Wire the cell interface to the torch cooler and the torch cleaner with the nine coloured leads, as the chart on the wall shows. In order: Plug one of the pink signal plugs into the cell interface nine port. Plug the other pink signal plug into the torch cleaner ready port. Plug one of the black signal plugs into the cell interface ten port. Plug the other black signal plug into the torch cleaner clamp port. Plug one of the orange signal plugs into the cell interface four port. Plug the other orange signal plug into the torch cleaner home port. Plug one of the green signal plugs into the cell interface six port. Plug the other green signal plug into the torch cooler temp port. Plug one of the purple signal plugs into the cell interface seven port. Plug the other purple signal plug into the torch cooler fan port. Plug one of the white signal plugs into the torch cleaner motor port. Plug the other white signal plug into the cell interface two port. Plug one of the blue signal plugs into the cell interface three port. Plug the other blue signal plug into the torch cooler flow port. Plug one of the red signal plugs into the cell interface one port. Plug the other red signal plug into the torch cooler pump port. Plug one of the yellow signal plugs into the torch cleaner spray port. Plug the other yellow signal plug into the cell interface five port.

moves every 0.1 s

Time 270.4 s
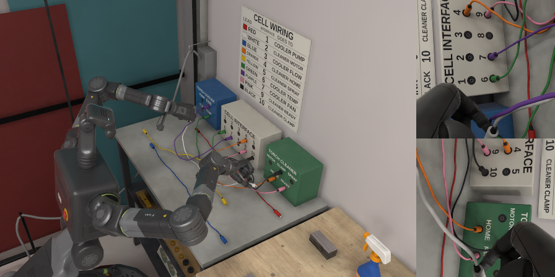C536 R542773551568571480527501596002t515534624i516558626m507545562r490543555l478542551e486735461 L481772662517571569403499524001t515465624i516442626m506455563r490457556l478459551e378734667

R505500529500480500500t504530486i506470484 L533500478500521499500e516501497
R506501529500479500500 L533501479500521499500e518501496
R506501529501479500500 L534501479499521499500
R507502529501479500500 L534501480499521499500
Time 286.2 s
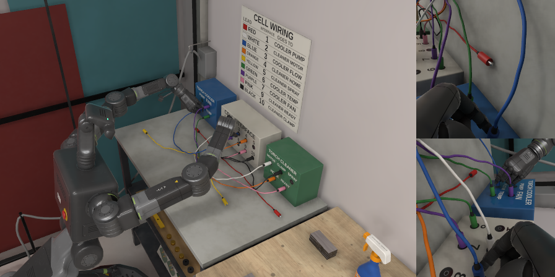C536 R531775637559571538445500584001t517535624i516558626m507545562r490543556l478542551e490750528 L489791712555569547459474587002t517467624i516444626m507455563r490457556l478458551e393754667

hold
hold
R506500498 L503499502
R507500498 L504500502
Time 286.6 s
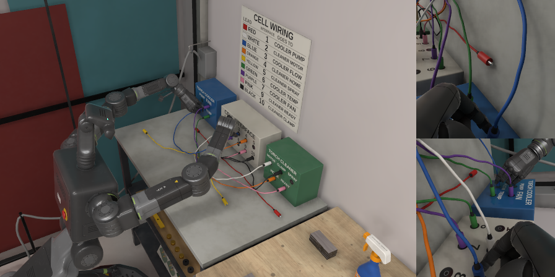C536 R531775637559571538445500584001t517535624i516558626m507545562r490543556l478542551e490750529 L489791712555569547459474587002t517467624i516444626m507455563r490457556l478458551e394754667

R510500499 L506500503
R512501500 L508500505
R514501501 L509500506t500470487i506530484
R514502501 L510500506
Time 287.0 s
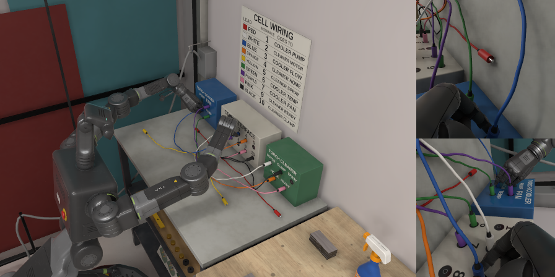C536 R533775637559571539445500583001t518536624i516558626m507545562r490543556l478542551e490751530 L490791713555569546459474587002t517466624i516443626m507455563r490457556l478458551e398755666

R513502499t499529487 L507500506
L505500506501499499500t501471487i506531484
R511501500 L506500505
R509500501 L506500503
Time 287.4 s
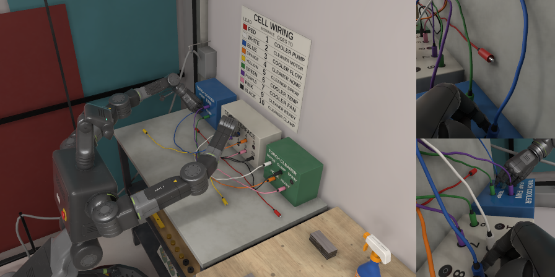C536 R533775637558571539445500583001t518536624i516558626m507545562r490543556l478542551e489751531 L490791713555570546459474587001t518465624i516443626m507455563r490457556l478458551e399755665

R505500500 L503500501
R501500498 L499500498e485495506
R498500497 L497500497
R497499497 L496499496
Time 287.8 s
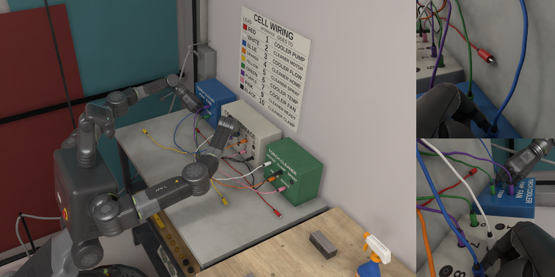C536 R532775637559571538445501584001t517535624i516558626m507545562r490543556l478542551e490750529 L490791712555569547458474587002t517466624i516443626m507455563r490457556l478458551e395753667

R497499497 L497499496
L497498496
Rt500526488i506470485
Rt498518493i504478491r500501499l500500499 Lt503470487
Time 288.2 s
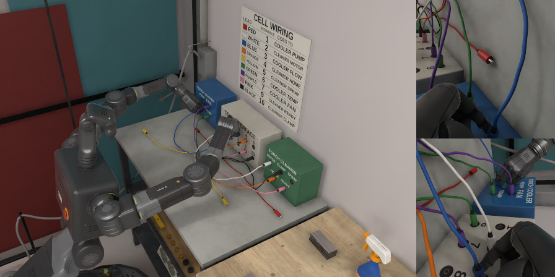C536 R532776637559571538446500584001t516535624i516558626m507545562r490543556l478542551e491750528 L490791712555569547458474587002t516466624i516443626m507455563r490457556l478458551e392753668

Rt497513496i503483494
R500498499t499507498i501491497 L499498498t502484495i503516494
R503498501t501501500i499500500r500499501l500500501 L502498500t500499500i500500501
R504498501t501500500i500501500r500499501 L503498500t500501500i500499500
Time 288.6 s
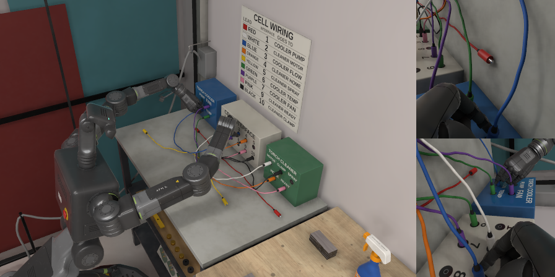C536 R532775637559571538446501584004t516533625i515559626m507545562r490543556l478542551e490750529 L490791712555569547458474587004t517467624i516442627m507455563r490457556l478458551e393753667

Rt500500499i500502500 Lt500501499i500499499
R501500500t500499499i500502499 L501499499t499502500i499499499
R498500498t500498500i500502500 L498499498t499502499i499498499
R495498496t499492500i499508499m500499504r500499502l501498502e501496497 L495497496t499506500i499492499m500502503r500502503l500501503
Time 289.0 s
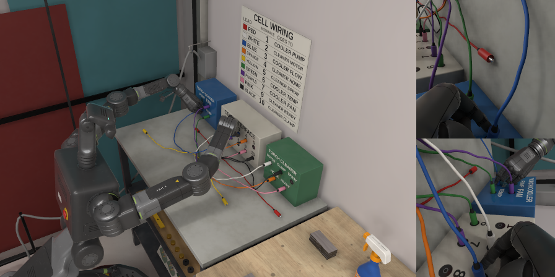C536 R533776637559571538446501584007t516532624i516562626m507545563r490543556l478542551e490750529 L490791713555569547458474587007t516470624i516440626m507455563r490457556l478458551e394753667

R493496494t499487500i499510500r500499504l500499503 L493495495i500494500m500501503r500503504
R490492491500504500500t499492500i499508499m500499508l501498505 L490490492500496499500t499502501m500501507r500502506l501502506
R486490486500511500500t500497500i500503500m500500505r500497504 L488485488499489498500m500500504r500500504l500501503
R483488477500517500500m500500503r500497504l500500502 L485478485499483497500t500498500r500500503l501502503
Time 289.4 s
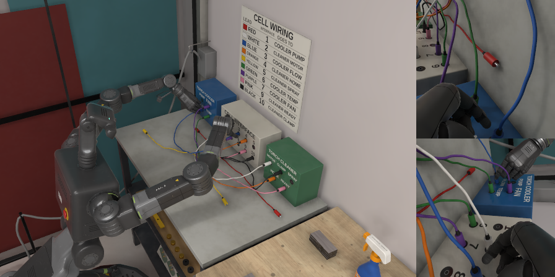C536 R529773634563571532453501588020t515523624i515571625m507544570r490540561l478539556e491746525 L487787710552568552450475583013t515473625i516434626m507456569r490459562l478460556e386751669

R482488465501519500500m500500502l500500502e499459467 L485472482499481496500m500501504r500500502l501501503e464477504
R489489455501520501500m500500502r500500502 L486468481499481496500t500499500r500500502
R500492449501520501500 L489466482499481496500r500500502
R512496448500520501500m500500502r500501501l501500502 L491467482499481497500m499500502r500500502l500500501
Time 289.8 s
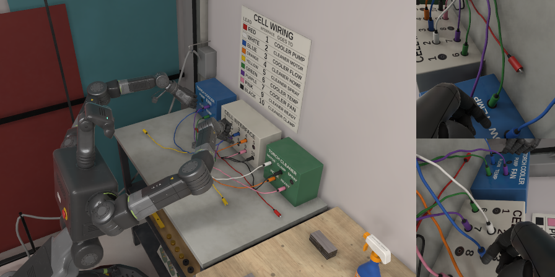C536 R526770617569571516477500597019t515523624i515570626m507544572r490539564l478539558e490731510 L481776704541566563430479568011t515472625i516434626m507458572r490460565l479461559e374742670

R519497448500520501500m500500502r500501501e498485467 L494466481499480497500m499499502l500500501
R523496450500520501500r500501501 L498468477499480497500e494471489
R524496450499520500500r500500501 L502472472499480496500m500499501e502474489
R526496450499520500500 L508476468499480496500e510477489
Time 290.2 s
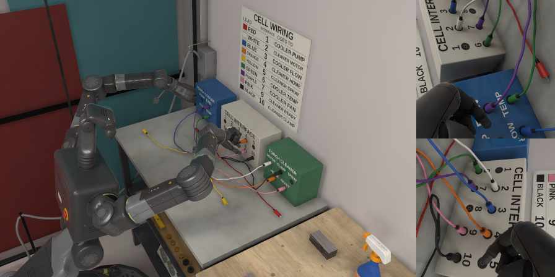C536 R535769597570571498503500600019t515523624i515570626m507544573r490540565l479539559e489726498 L480765696527566571414483548011t515472625i516434626m506457574r490460566l479461559e371732667

R527498450500520500500 L513484466498480496500e519480488
R529498452500520500500 L518490465499481496500e527480486
R529499452500520500500 L520496465499481497500e532487487
R529499452499520500500 L520502466499480497500
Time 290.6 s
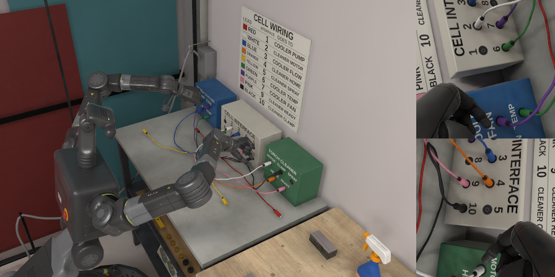C536 R545768578567571480529500596019t515523624i515570626m507544574r490540566l479539559e489725489 L486762684511566574404487525011t515472625i516434626m506457574r490460566l479461559e379725662

R529501452499519500500 L520508468499480496500
R529503452500520499500 L519515470499480496500
R529505453500520499500 L517522474499480496500
R528510454500520500500e501505490 L513528480499480496500
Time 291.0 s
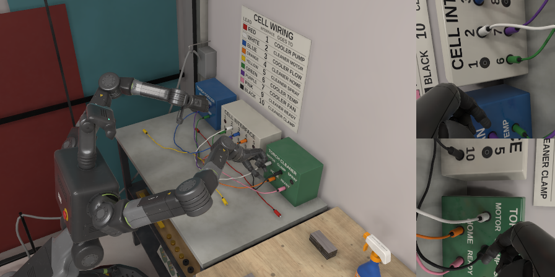C536 R555770562561571466549499587019t515523624i515570626m507544574r490540566l479539559e489727483 L492767674496567574400492503011t515472625i516434626m506457574r490460566l479461559e393723656

R528516456499519500500e502506494 L510532485499480496500
R525525461500520500500 L507535490499481496500
R520536469500519499500e510521504 L506535493499481497500e533512486
R515542476500520499500e513527509 L504536497499481497500e531520490
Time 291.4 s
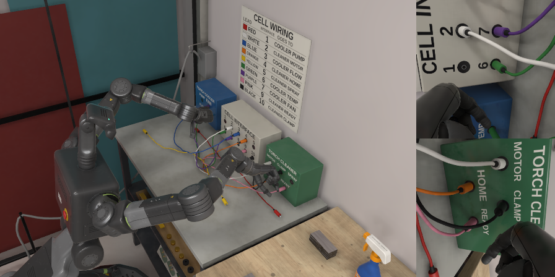C536 R565782545549571450572500569019t515523624i515570626m507544574r490540566l479539559e490731481 L495782669479569569404496474011t515472625i516434626m506457574r490460566l479461559e406726650

R511540483499519499500 L502536500499481496500e528528495
R508533489499518500500 L499533503499482496500
R504524495499515500500 L498525504500485497500
R502513498500511499500 L498514503500489498500
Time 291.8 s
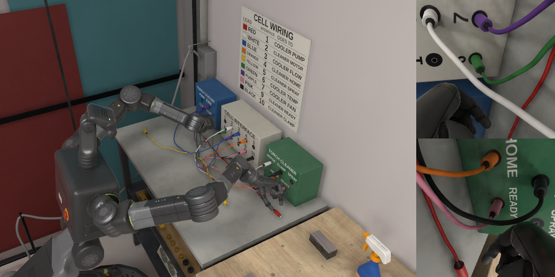C536 R568794540536571439586500551019t515523624i515570626m507544574r490540566l479539559e494739487 L495794670467571563412500453011t515472625i516434626m506457574r490460566l479461559e414735648

R499505499 L498506501
hold
hold
hold
hold
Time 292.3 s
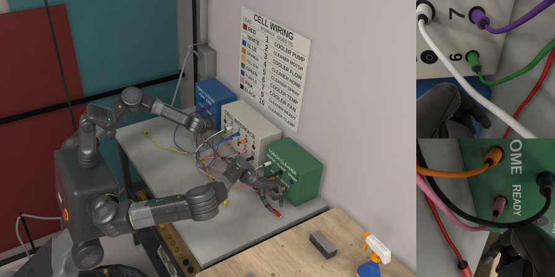C536 R568795540535571439587499549019t515523624i515570626m507544574r490540566l479539559e495740489 L495795670465571562413501451011t515472625i516434626m506457574r490460566l479461559e416736647

hold
L498499500
R498498501 L498499501
R498498502
hold
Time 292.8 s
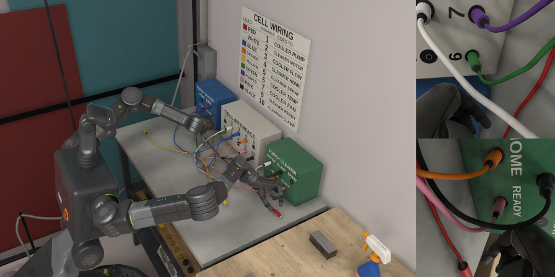C536 R568795540535571439587499549019t515523624i515570626m507544574r490540566l479539559e495740489 L494795670466571562413501451011t515472625i516434626m506457574r490460566l479461559e416737648

hold
hold
R501507498t500504500i500495500 L500506501
R503515496t500505500 L501512502
R503519495500500501500i500494500 L500517504500499501500
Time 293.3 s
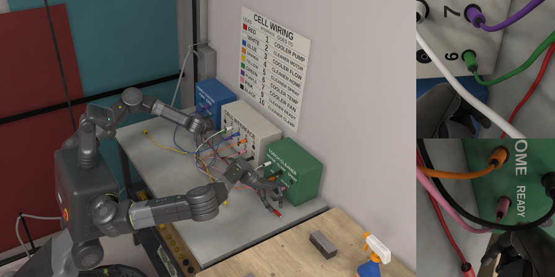C536 R568797540535571439587499549014t515526624i515567626m507544574r490540566l479539559e495741489 L495797670465571562413500451011t515472625i516434626m506457574r490460566l479461559e416738648

R502516497t500504500i500494500 L497515507
R500508498t500504500i500494500 L489510516
R499503499t500504500i501494500 L483505525
Rt500504500i501494500 L481502528e481508519
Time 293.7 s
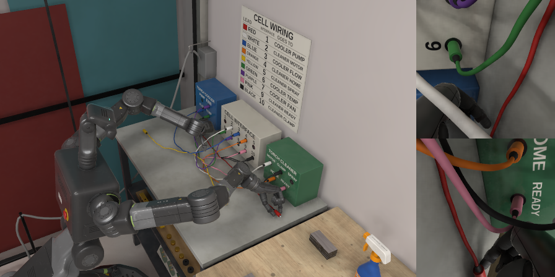C536 R569801539535571439587500549007t515531624i515562626m507544574r490540566l479539559e496743489 L492802676464570561413500450011t515472625i516434626m506457574r490460566l479461559e414741651

Rt500504500i501492499 L485501524
Rt500504500i501491499 L490501514
Rt500501500i501492499 Li499500500
Rt501511497i503485495m500500499r500501499l500500499 L498501501
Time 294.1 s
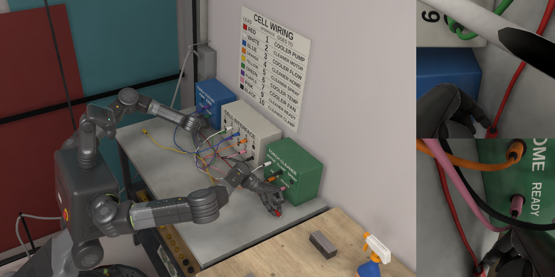C536 R569801539535571439587499549004t515533625i515560627m507544574r490540566l479539559e496744489 L488802682465571561413500450011t515472625i515434626m506457574r490460566l479461559e410742655

Rt503523491i505475488m500500497r500500497l500500497
Rt504531486i507468483 Li500501499
R498502499m500500497r500500497 Lt501495500i501507500
R497504499499501501500i506468484m500500497r500500497l501501498 L499501500499501500500i501506500
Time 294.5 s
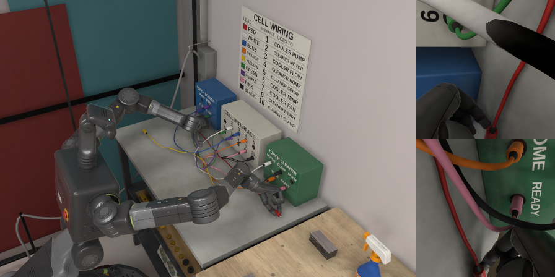C536 R569801539535571439587499549001t515535624i516558626m507544571r491540563l479540557e496744489 L488802682464570561413500450010t514471625i515435625m506457574r490460566l479461559e410742655

Rm500500497l501501498 L499502500t501494500
Rm500500497r500500497l500501498 L499502500t500495500i501508500
Lt500495500
R498505499i507466483m500500497r499500497l500500498 Lt500497500
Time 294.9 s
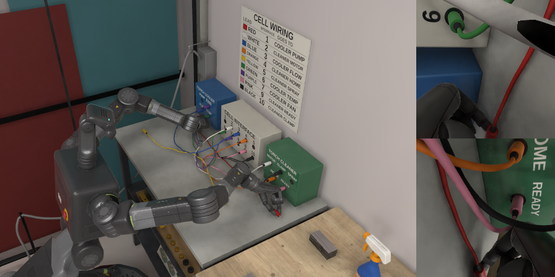C536 R569801539535571438588499548001t515535624i516558626m507544567r491540559l479541554e496744490 L489802682465571561413500451003t515466625i515439627m506456574r490460566l479461559e410742655

Lt501486496i503517494m500500499r500500499l500500499
Rm500500497r500501498l500501498 Lt503474490i505529488m500500497r500500497l500500498
L500502497t504466484i507537481l501500497
L502500493i507536482m500500497r500500497
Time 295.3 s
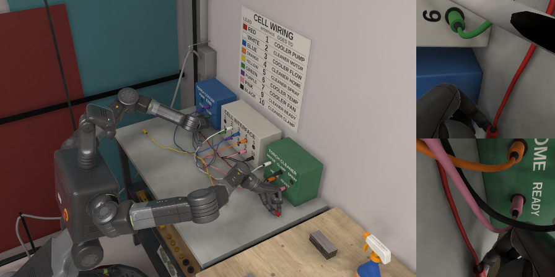C536 R569801539535570438588499548001t515535624i516558626m507544564r490541557l478541552e496744490 L489802683465571562413500451000t515464625i516441627m506456572r490460564l479461558e410742655

Rm500501498r499501499l500500499 L505500488m500500497r500500497l501499497
L508499484m500500497
L510498482m500500497r500500497l500500498
Rr500502499 L510498481m500500497r500500497l500500498
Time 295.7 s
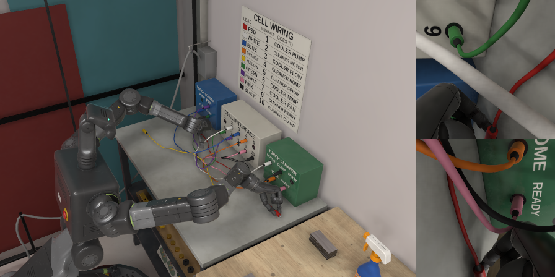C536 R569801539535570438588499548001t515535624i516558626m507545562r490541556l478541551e496744490 L491802678465571561413500451000t514464625i516441627m506456569r490460560l479460555e413742653

R497501499e499497501 L508494484t503474490i505529487m500500497l500500498
R497494500e498494501 L504488491t502483494i503521492m500500497r500499497l500499498
R495483502500496501500e497490496 L500481497501503501500t502484495i503520493m500500497l500499498
R491469505502490500500t503526489i506470485 L497477499501509502500m500500497
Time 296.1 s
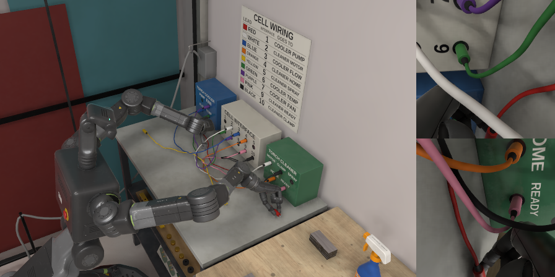C536 R569800540535571438587500549002t515535624i516558626m507545562r490543556l478541551e495742489 L494798674465571562413499452001t514465625i515441627m506456565r490459557l479460552e414741651

R484459510504485499500t501518494i504478491l500501499 L495476500501514504500t503482494m500499498r499499499l500499499
R477454516505483499500t501513496i503483494 L494476500501516505500
R473456523505483499500e491481486 L494477501501516505500
R469461531504483499500t501515495 L494478502501516505500e480488508
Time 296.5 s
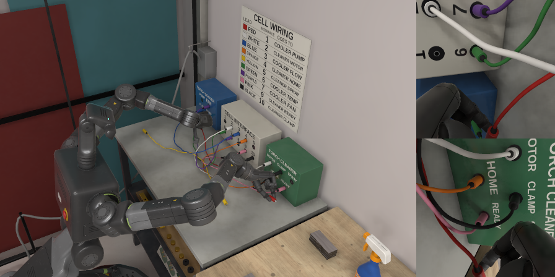C536 R562784546547573451575496566003t515533624i516558626m507545562r490543555l478542550e492735481 L492789674474568569405495469002t514465625i516441627m506455563r490458556l478459551e407736654

R467470537504483499500 L493478503501516505500e481488507
R465477542505483499500 L493478503501516506500
R466484544505482499500t502515495 L491478503501516505500
R466490546505483499500 L491479505501515505500
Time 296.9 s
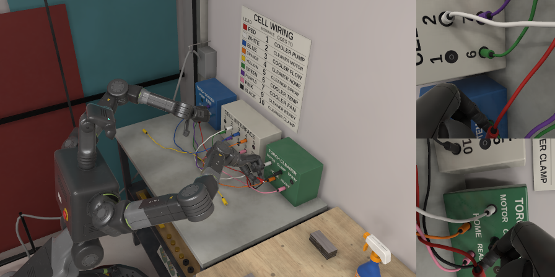C536 R550775562558575467558490581003t515534624i516558626m507545562r490543555l478542550e490731481 L490781675484565574401488490002t514465625i516441627m506455563r490458556l478459551e399731657

R467493547504483499500e501498514 L490480508502515505500
R468494547505483499500e501498517 L489483511502516506500
R468496547505482499500e501498520 L487486513501516505500
R468497547505483499500 L485488515501516505500
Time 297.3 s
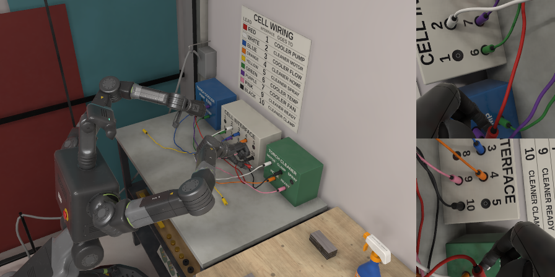C536 R540773578564575483541485590003t515533624i516558626m507545562r490543555l478542550e491730487 L488775679494562578402481507002t514465625i516441627m506455563r490458556l478459551e390730661

R468499547505483499500 L485492517501516505500
R469500548505482499500 L485495518502516506500
R470501548505482499500t503517494i503482493l501499501e502505524 L486498519501516506500
R470501548505482499500e501505526 L486499519501516505500
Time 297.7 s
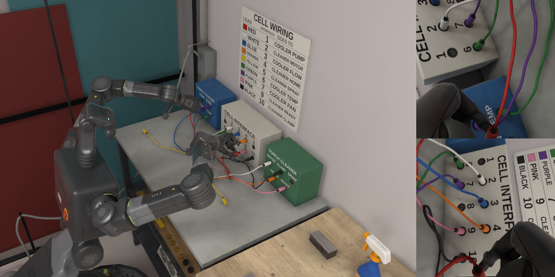C536 R527773600567574505516479596003t515533624i516558626m507545562r490543555l478542550e492731496 L482773686508561579408474530002t515465625i516441627m506455563r490458556l478459551e380733666

R471500547505483499500t503520493i503479492e501507527 L486500520501516505500
R471501547505483499500t503523492i504476490e501510529 L487500520502516505500
R472501548505483499500t504526490i505474488e500511531 L489500520502516506500
R473502549505482499500t504529488i506471486e498510532 L490502520502516506500
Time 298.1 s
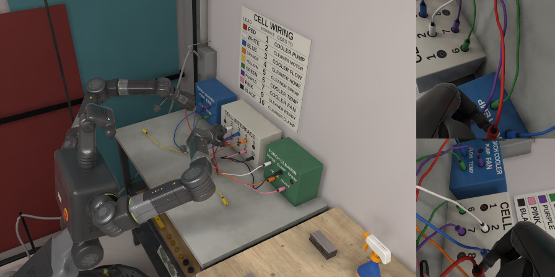C536 R517774620565572524494473596002t515534624i516557626m507545562r490543556l478542551e492734507 L478773694520560577418467547002t515465625i516441627m506455563r490458556l478459551e373737668

R476501549506482499500t505531486i507469484e496510533 L492502520501516505500
R477502550506482499500i506469484 L495502521501516505500
R482503548505484499500 L499502520502515505500
R489503545504485499500 L504502517502514505500
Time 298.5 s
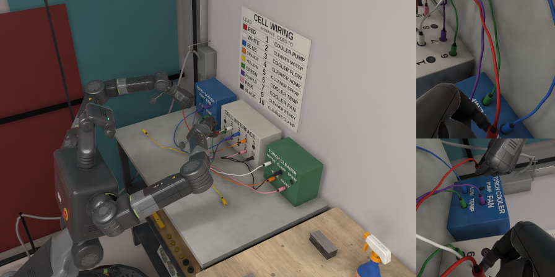C536 R508774640558570543472468590002t515534624i516557626m507545562r490543556l478542551e490737520 L477774703531561573432461562002t515465625i516441627m506455563r490458556l478459551e372740670

R496504540504486499500 L508502513502513505500
R501502530503489499500 L508501509501511504500
R504499520503493499500e488499524 L507500506501508503500t501481493i503519493r500499499l500499500
R505497513503496499500 L504500505501506502500e512500498
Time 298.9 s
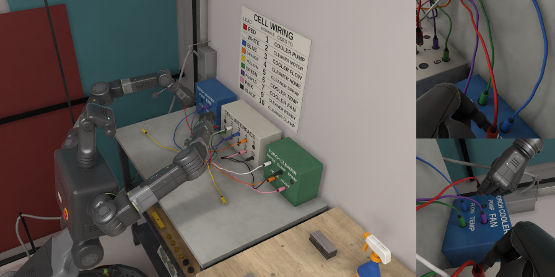C536 R508776654552567553459465584002t515534624i516557626m507545562r490543556l478542551e483734532 L480776707539562568444457571002t515465625i516441627m506455563r490458556l478459551e377742670

R505500511502496500500t504528488i505472486 L505500504501506502500
R507501510502497500500t505530486i506469484 L506499504501506502500
R508502509501497500500t505531486 L507501504501506502500
R509502509 L509501506501508503500
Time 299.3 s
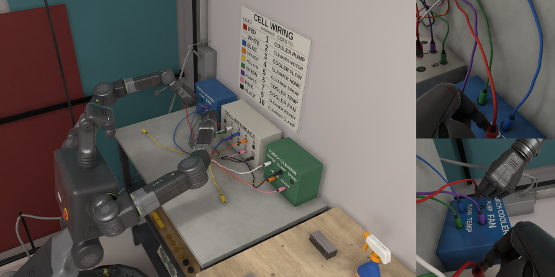C536 R511776658549566557455463582002t515534624i516557626m507545562r490543556l478542551e487748535 L483776709542562566451455574002t515465625i516441627m506455563r490457556l478458551e382742669

R509501507 L508500506501507503500
L506499503
R501499500
Rt505524490i505475489
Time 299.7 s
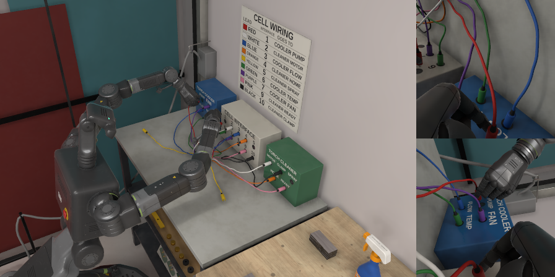C536 R513777661549566557455463581002t515534624i516557626m507545562r490543556l478542551e486753537 L485777711545563564457453577002t515465625i516441627m506455563r490457556l478458551e387743667

Rt504516495i503483494l500501499
Rt504515495i503485495
L500499499500501500500t500482494
R499499498i502485494
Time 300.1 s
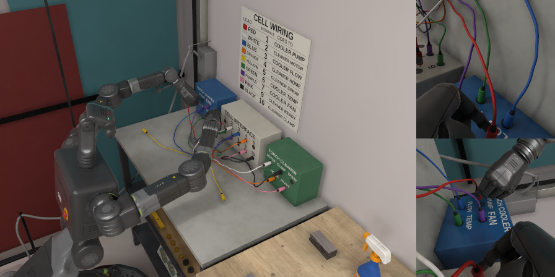C536 R513777661549566557455463581003t516533624i517557627m507545562r490543555l478542550e486753537 L485777711545563564457453577002t515465625i516441627m506455563r490457556l478458551e387743667

R499499497 L499498498
hold
R500498497 L499498498
hold
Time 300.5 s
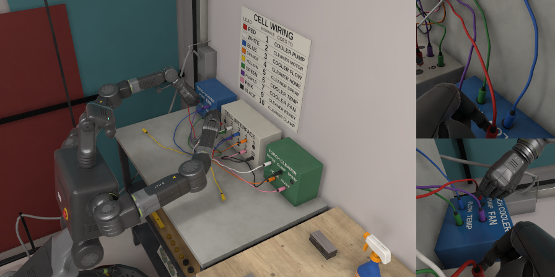C536 R513777660549566557455463581003t516533624i517557626m507545562r490543555l478542550e486753537 L485777711545563563457453577002t514465625i516441627m506455563r490457556l478458551e387743667

hold
R499499498
hold
hold
R502496501501502499500 L502497499
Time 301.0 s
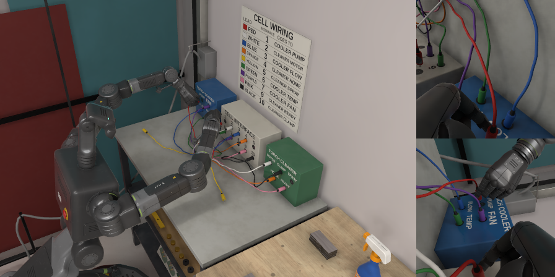C536 R513777660549566557455463581003t516533624i517557626m507545562r490543555l478542550e486753537 L485777711545563563457453577002t514465625i516441627m506455563r490457556l478458551e387743667

R505493504501503499500 L505497499500502500500
R507493505 L507497500
R507496503 L507498502
R506499501t503517494i502483494l500499501 L505498503
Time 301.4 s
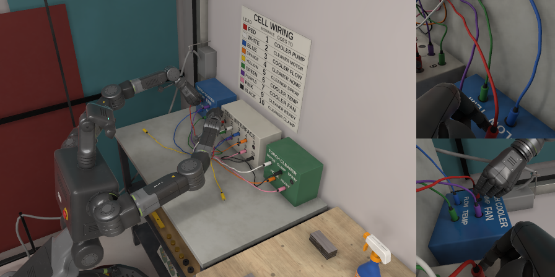C536 R516776662551565556456463582003t516533624i517557626m507545562r490543555l478542550e485754540 L488776712546563562459453578002t514465625i516441627m506455563r490457556l478458551e391744666

R505499499t503521492i502480492 L504498502
R506499499t503524491i503478491 L504499502t501479492i504522491
R507500499t504526489i505475489 L504499503t501476491i504525490
Rt504529488i506472487 Lt502473489i505528488
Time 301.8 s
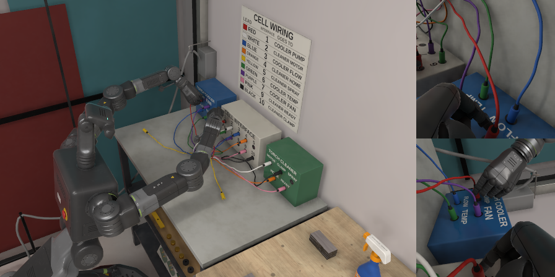C536 R517775662551565557456463582002t517534624i516557626m507545562r490543555l478542551e484756541 L488776713546563562459453578001t514464625i519441627m506455563r490457556l478458551e393744665

Rt504531486i507469485 L503500501t502471487i503531485
Lt503468485i504534483
Lt505467484i507535482
Rt503531486
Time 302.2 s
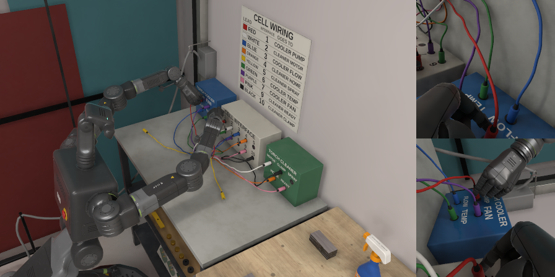C536 R517775662550565557456463582002t517534624i516557626m507545562r490543555l478542551e484756541 L489776712546563562459453578001t514463624i516441627m506455563r490457556l478458551e394744665

L503499501t504468485
R506500499 L504499501
R508500499 L506500501
R511500500 L508500503
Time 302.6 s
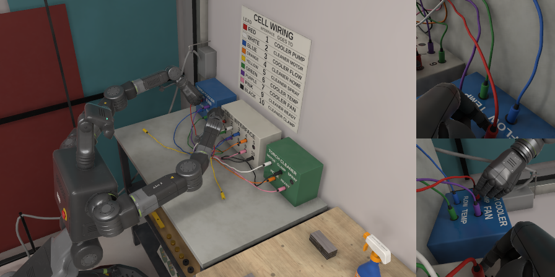C536 R517775662550565557456463582002t517534624i516557626m507545562r490543555l478542551e484757542 L489776713546563562459453578001t514464624i516441627m506455563r490457556l478458551e395744665

R514500501 L510500504
R515501501 L511500505501500499500
R515502500500502499500 L509501505
R513502499 L507501506
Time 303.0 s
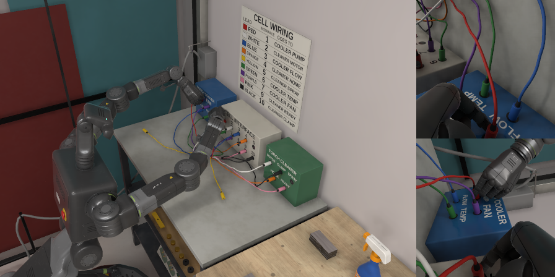C536 R518775663550565557456463582002t519534624i516557626m507545562r490543555l478542551e482758544 L490776713546563562459453578000t515463624i516440627m506455563r490457556l478458551e398745663

hold
R511502500t500530486i506469484 L508501504
R509501501 L507501501
R504501499 L503500499
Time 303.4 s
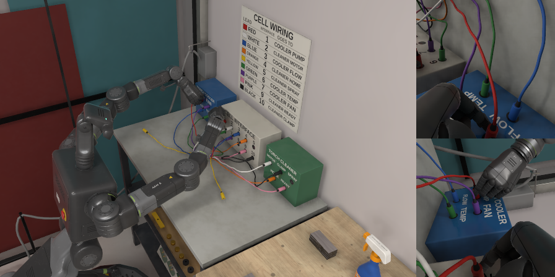C536 R518775663551565556456463582002t518534624i517557626m507545562r490543555l478542551e482758544 L490776713546563562459453578000t515463624i516441627m506455563r490457556l478458551e398745663

R500501498 L499500498
R498501497 L498500496t504468485
R497500497 L498499495
hold
